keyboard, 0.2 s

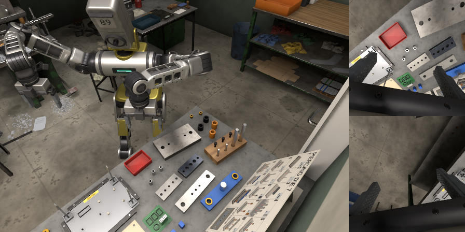R -559 629 677, 0 100 0, 100 0 -6, 110. L -136 655 572, 0 100 0, 100 0 -6, 110. Base. Camera 935, -2 73 69, 100 3 0

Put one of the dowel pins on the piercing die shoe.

B 8 0 0.0
